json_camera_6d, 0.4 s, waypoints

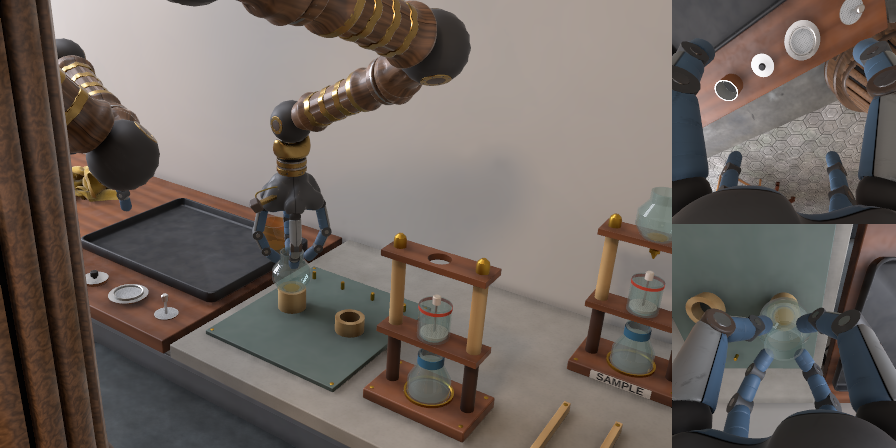R -91 60 1563, -2 91 41, -16 -41 90, 47, tips 0 -33 179, 34 0 179, 0 34 179, -34 0 179. L -533 -59 1571, -2 91 41, 94 16 -31, 195, tips 0 110 179, 110 0 179, 0 -110 179, -110 0 179. Base. Camera 1592, 2 -91 -41
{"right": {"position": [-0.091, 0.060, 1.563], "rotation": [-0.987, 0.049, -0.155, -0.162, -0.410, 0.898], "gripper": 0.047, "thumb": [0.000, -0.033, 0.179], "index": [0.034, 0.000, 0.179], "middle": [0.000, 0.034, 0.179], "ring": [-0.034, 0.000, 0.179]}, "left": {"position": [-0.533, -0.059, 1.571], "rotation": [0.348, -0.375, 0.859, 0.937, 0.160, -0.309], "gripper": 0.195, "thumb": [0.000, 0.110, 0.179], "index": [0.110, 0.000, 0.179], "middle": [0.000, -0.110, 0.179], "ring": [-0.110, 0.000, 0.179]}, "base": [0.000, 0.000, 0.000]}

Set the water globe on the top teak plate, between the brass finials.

{"right": {"position": [-0.091, 0.060, 1.562], "rotation": [-0.989, 0.042, -0.143, -0.148, -0.405, 0.902], "gripper": 0.029, "thumb": [0.000, -0.015, 0.169], "index": [0.007, -0.001, 0.164], "middle": [0.000, 0.008, 0.164], "ring": [-0.008, 0.000, 0.165]}, "left": {"position": [-0.532, -0.059, 1.570], "rotation": [0.348, -0.376, 0.859, 0.937, 0.159, -0.310], "gripper": 0.195, "thumb": [0.000, 0.110, 0.179], "index": [0.110, 0.000, 0.179], "middle": [0.000, -0.110, 0.179], "ring": [-0.110, 0.000, 0.179]}, "base": [-0.001, 0.000, 0.000]}
